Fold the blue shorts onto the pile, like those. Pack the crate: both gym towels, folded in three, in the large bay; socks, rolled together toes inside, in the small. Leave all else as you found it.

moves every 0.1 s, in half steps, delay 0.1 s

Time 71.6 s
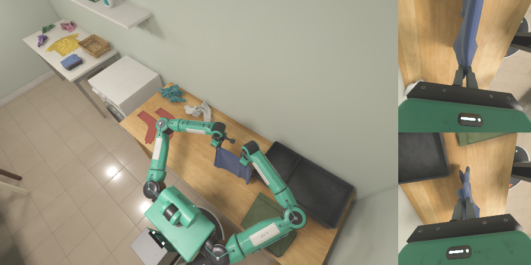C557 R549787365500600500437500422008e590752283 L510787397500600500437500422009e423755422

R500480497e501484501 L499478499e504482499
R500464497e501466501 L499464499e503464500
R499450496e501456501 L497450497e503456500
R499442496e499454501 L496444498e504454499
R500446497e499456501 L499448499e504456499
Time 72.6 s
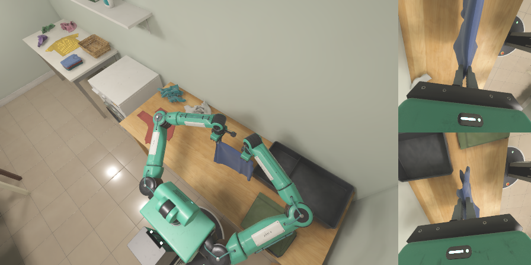C557 R549767365500600500437500422008e590733283 L510767397500600500437500422009e423736422

R499474496e501472501 L497474497e503472503
hold
hold
hold
hold
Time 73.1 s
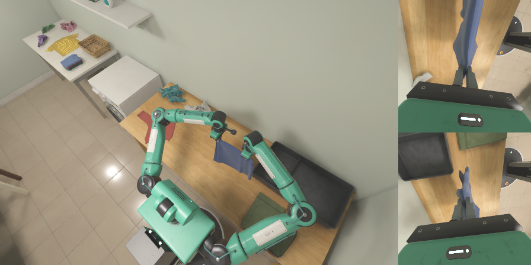C557 R549762365500600500437500422008e590727283 L510763397500600500437500422009e423730422

hold
hold
hold
hold
hold
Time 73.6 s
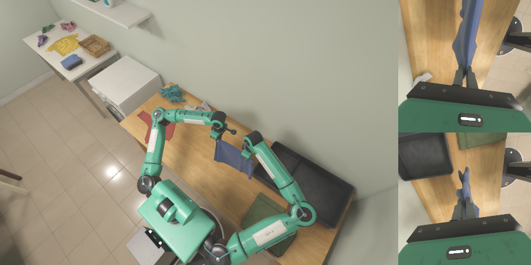C557 R549762365500600500437500422008e590727283 L510762397500600500437500422009e423730422

B495500493
B485499479
B475499463
L496492487 B466500450
B458500440
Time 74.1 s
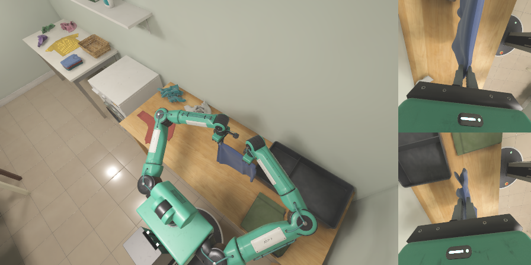C557 R551763355500600499432499426008e587727269 L514763389500600499432500426009e428730419

B454500434
B453500431
R500498500 B456500434
B459500440
B465500450
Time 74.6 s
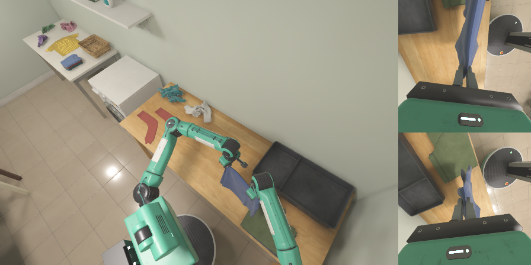C557 R550762308500600500416500445008e565727218 L522762351500600500416500445008e447730401

B475499464
B486499479
hold
hold
hold
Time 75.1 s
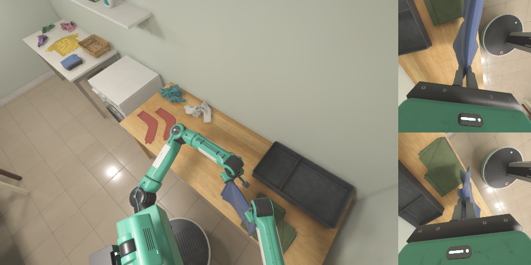C557 R546762287500600500411500455008e550727196 L523762332500600500411500455008e455730391

hold
hold
hold
hold
hold
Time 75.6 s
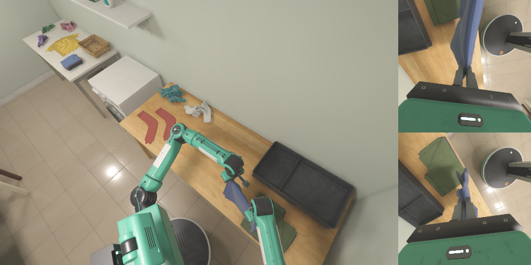C557 R546762287500600500411500455008e550727196 L523762333501600500411500455008e455730391

R498498499 L498498499500500500500
hold
hold
E498498
E489482
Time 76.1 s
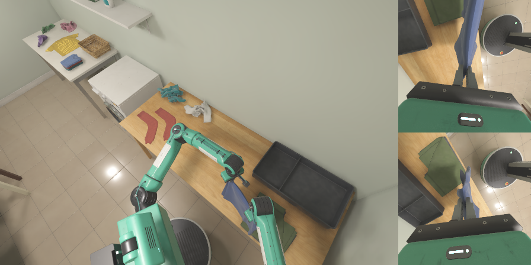C557 R546762287500600500411500455008e550727196 L523762333501600500411500455008e455730391

E476460
E468447
E472454
hold
hold
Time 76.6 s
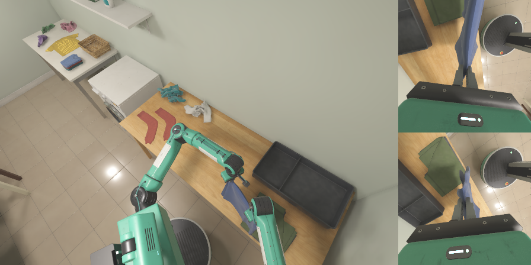C557 R546762287500600500411500455008e550727196 L524762333501600500411500455008e455730391

hold
hold
hold
hold
hold
